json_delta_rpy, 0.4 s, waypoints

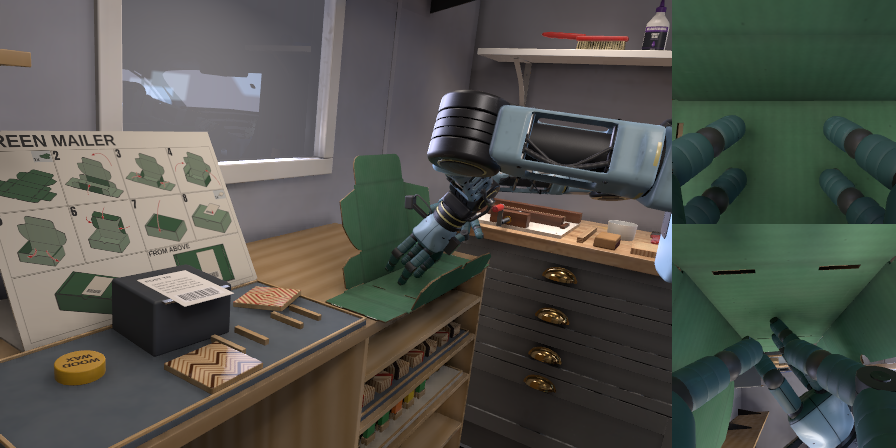R 525 -93 962, -5 83 -55, -100 -3 5, 12, tips 19 -20 131, 19 8 131, -19 85 121, -19 -96 112. L 540 32 912, 54 -1 -84, -1 -100 0, 45, tips 19 31 131, 19 -31 131, -19 -32 131, -19 31 131. Base. Camera 74 956 1226, 56 -80 -22, -81 -59 8

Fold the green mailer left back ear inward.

{"right": {"position": {"x": -23.4, "y": -7.8, "z": -22.7}, "rotation": {"roll": -2.5, "pitch": -19.5, "yaw": 3.4}, "thumb": {"thumb_x": 0.0, "thumb_y": 0.1, "thumb_z": 0.0}, "index": {"index_x": 0.0, "index_y": 0.2, "index_z": 0.0}, "middle": {"middle_x": 0.0, "middle_y": -0.2, "middle_z": 0.2}, "ring": {"ring_x": 0.0, "ring_y": 2.7, "ring_z": 2.3}}, "left": {"position": {"x": 3.1, "y": 1.1, "z": -12.1}, "rotation": {"roll": 0.3, "pitch": -0.2, "yaw": 0.4}, "grip": 0.41, "thumb": {"thumb_x": 0.0, "thumb_y": 0.7, "thumb_z": 0.5}, "index": {"index_x": 0.0, "index_y": -0.1, "index_z": 0.5}, "middle": {"middle_x": 0.0, "middle_y": 1.1, "middle_z": 0.7}, "ring": {"ring_x": 0.0, "ring_y": 4.5, "ring_z": 1.9}}, "base": {"forward": 0.1, "left": 0.2, "turn_left": 0.0}}
